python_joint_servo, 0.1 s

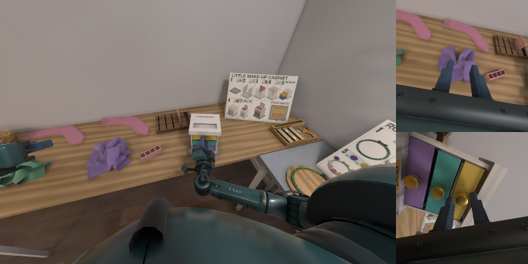R joints 16 24 -59 100 -65 -76 148, 504 -158 124, 95 -32 0, 18 54 82, 29. L joints 79 95 -83 132 48 -43 -129, 464 355 299, 82 -8 -56, -10 -100 1, 30. Torso joints 456. Base. Head -15 44. Camera 109 -21 588, 69 -19 -69, -26 -97 0
right.servo_j([0.277, 0.421, -1.036, 1.746, -1.132, -1.331, 2.584])
right.gripper.move(0.029)
left.servo_j([1.384, 1.656, -1.451, 2.311, 0.842, -0.745, -2.248])
left.gripper.move(0.030)
torso.move(0.456)
base.move(0.000, 0.000, 0.000)
head.move(-0.261, 0.768)

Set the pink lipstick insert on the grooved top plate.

right.servo_j([0.274, 0.418, -1.037, 1.748, -1.135, -1.334, 2.583])
right.gripper.move(0.035)
left.servo_j([1.380, 1.658, -1.458, 2.316, 0.818, -0.735, -2.229])
left.gripper.move(0.033)
head.move(-0.259, 0.768)
